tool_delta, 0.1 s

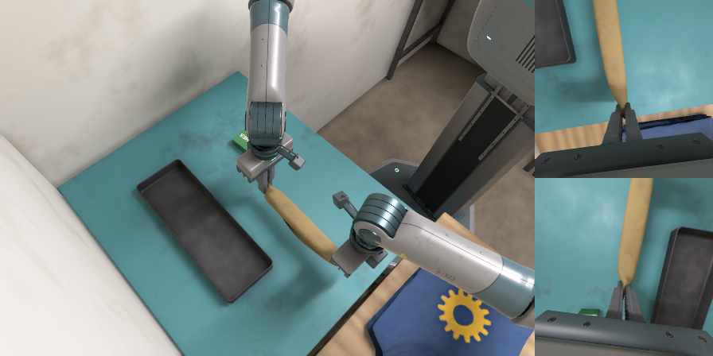R 2 823 460, 0 100 0, -74 0 -67, 6. L 191 824 253, 0 100 0, 75 0 66, 7. Base. Camera 899, 1 86 51, 100 -1 0

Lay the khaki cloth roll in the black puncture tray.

R495506497500500500499 L505494497500500500499 B500500500
